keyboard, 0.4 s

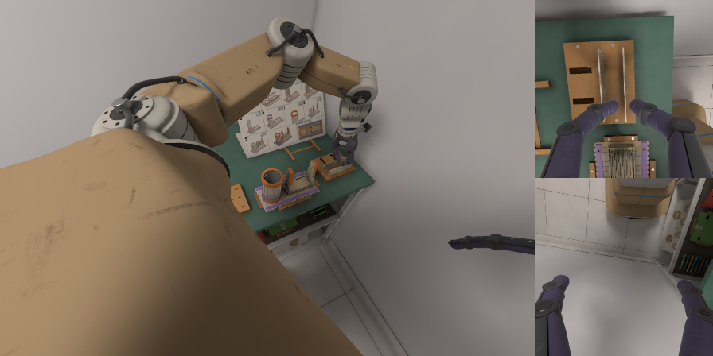R 373 318 38, 0 100 0, -51 0 86, 126, tips 0 -74 146, 0 74 147. L 278 495 470, 19 98 8, 40 0 -92, 13, tips 0 15 146, 0 -14 146. Base. Head 59 52. Camera 585, 0 79 61, 100 0 0

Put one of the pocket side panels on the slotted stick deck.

L> d16 f32 w5
